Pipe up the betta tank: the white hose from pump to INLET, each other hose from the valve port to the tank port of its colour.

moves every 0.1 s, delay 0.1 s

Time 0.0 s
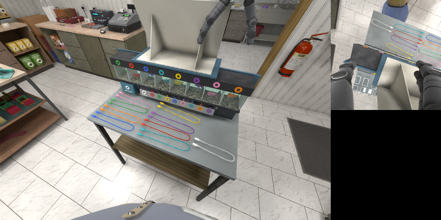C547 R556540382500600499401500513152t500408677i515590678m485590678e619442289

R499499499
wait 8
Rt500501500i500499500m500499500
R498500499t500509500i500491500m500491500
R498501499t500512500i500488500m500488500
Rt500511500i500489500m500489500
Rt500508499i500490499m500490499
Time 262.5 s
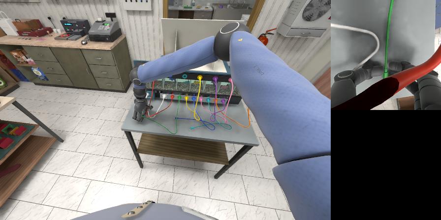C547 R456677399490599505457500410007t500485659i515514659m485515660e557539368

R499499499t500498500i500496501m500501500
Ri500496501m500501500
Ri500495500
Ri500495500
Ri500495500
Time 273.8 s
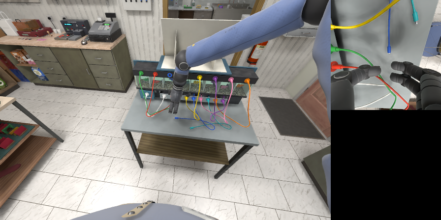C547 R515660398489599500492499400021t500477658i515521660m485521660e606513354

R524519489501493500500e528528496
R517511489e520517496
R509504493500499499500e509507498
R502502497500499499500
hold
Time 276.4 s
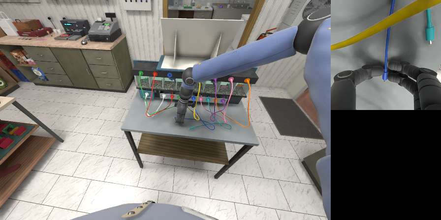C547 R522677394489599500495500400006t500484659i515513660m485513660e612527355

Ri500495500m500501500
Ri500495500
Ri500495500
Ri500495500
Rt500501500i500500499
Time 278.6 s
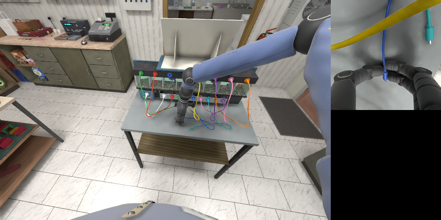C547 R522676394489599500495500400003t500484659i515506660m485514660e612527354

R500485499e502489497
R501481499
R502480499
R503483499
R501489500
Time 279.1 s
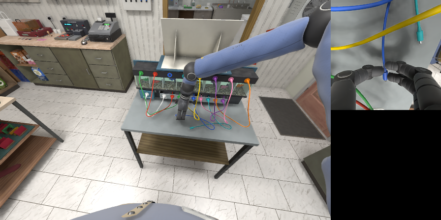C547 R524667394489599500495500400003t500484659i515506660m485514660e614520352

hold
R499499499
hold
hold
R498489499i500496498m500495498
R495479499501502500500t500508496i500494497m500493497
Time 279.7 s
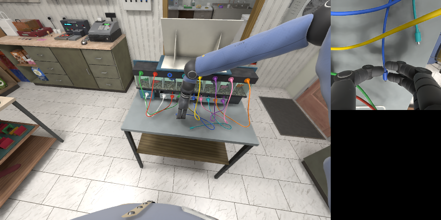C547 R524666394489599500495499400003t500484659i515506660m485514660e615520352

R487472500501506500500t500510495i500492496m500491496
R479469502500511500500t500509495i500493496m500492496e491485500
R478468506499518500500
R481469509500524501500t500510494i500492495m500490495
R486469511500527501500t500512493i500491495m500489495
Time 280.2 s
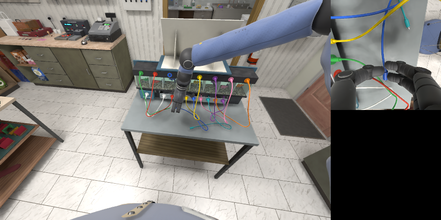C547 R516651396489599503473500404002t500485659i515506660m485514660e612512351

R490469512500529501500t500514492i500489494m500487494e496492499
R489470514500530500500t500515491i500488493m500486493e492492501
R488472514500530500500t500517489i500487492m500484491e490493502
R488473516501530500500t500518488i500486491m500483491
R488473517501530500500
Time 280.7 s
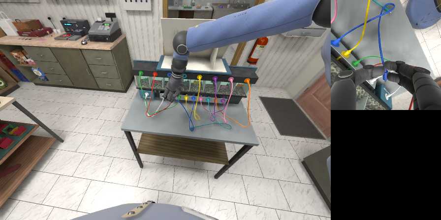C547 R509634405492599510422500438001t500486659i515504660m485513661e607507351

R488475517501529500500
R489476517501529500500e482495505
R489476515500530500500e481495505
R491477512500530500500t500519488e482495504
R492480509501528500500e482491502
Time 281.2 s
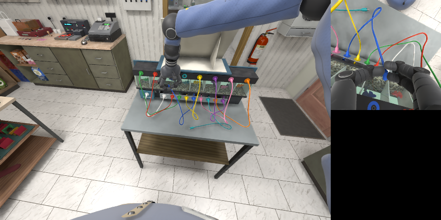C547 R505622414498599513401500485000t500486659i515504660m485513661e599504353

R495482508501525500500e480482499
R497487513501519500500e481486500
R499492520501513500500e484497503
R501497521500507499500t500517489
R501499517t500514491i500489494m500486493
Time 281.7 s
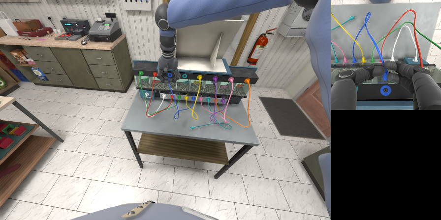C547 R504615424503599514403500523000t500486659i515504660m485514661e588498354

R500499509501501500500t500511493i500492495m500489494
Rt500510494i500493496m500490495
hold
hold
hold
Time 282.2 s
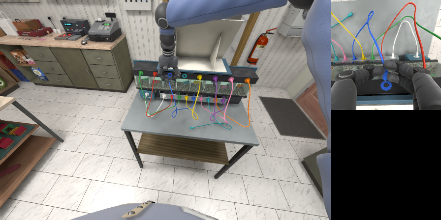C547 R504615426503599514403500524001t500486660i515504661m485514661e588498354

hold
hold
R499498504498499500500
R500498509
R500500509498500500500
R499501506499500500500
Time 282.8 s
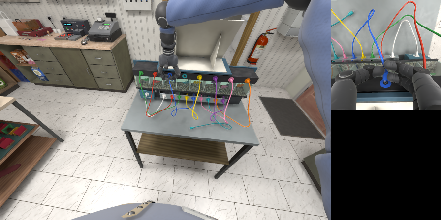C547 R504615429503599512403500523001t500486660i515504661m485514661e586500355

R500500505
R500499503
Rt500511493i500492495m500489495
Rt500513492i500491494m500488494
Rt500514491i500489493m500486493
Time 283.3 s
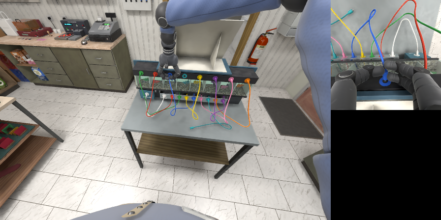C547 R504616431503599512403500523001t500486660i515504661m485514661e585500356

Rt500516490i500488492m500485492
Rt500518488i500487491m500483491
Rt500519487i500485490m500482490
R500498501t500522484i500483488m500480488
R500498501500499500500t500524483i500482487m500478487
